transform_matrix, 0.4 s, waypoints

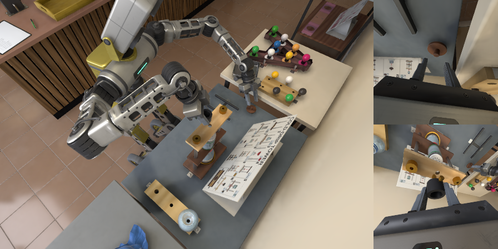R 470 -139 1143, 38 17 -91, -41 91 0, 40. L 600 271 792, 48 -32 -82, 56 83 0, 41. Base. Camera 586 -487 1729, -23 43 -87, 90 44 -2
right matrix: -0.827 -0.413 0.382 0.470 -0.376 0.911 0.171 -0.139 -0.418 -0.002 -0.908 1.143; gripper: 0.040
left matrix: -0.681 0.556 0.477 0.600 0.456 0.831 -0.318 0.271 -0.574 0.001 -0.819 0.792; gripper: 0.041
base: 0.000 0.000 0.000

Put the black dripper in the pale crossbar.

right matrix: -0.823 -0.415 0.387 0.486 -0.376 0.910 0.176 -0.120 -0.425 0.000 -0.905 1.126; gripper: 0.030
left matrix: -0.680 0.556 0.477 0.600 0.456 0.831 -0.319 0.271 -0.574 0.001 -0.819 0.792
